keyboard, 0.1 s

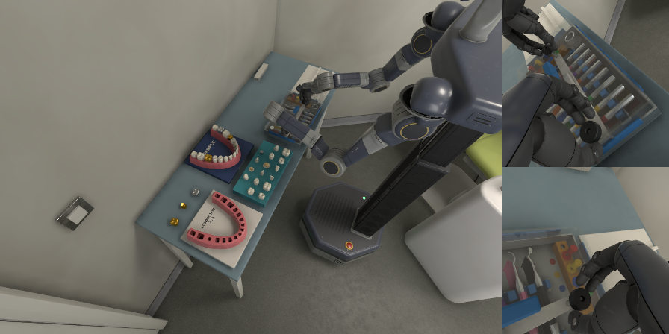R 275 952 1009, 0 100 0, -22 0 97, 29, tips 14 24 124, 24 69 125, 6 69 124, -10 41 60, -22 40 54. L 169 951 811, 0 100 0, -60 1 -80, 29, tips 15 -25 124, 24 -69 125, 6 -70 126, -10 -40 62, -21 -40 55. Base. Camera 1025, 0 84 54, 100 0 0

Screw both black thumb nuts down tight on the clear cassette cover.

R> little 0 -1 2 L> ring 0 0 1 little 1 1 2
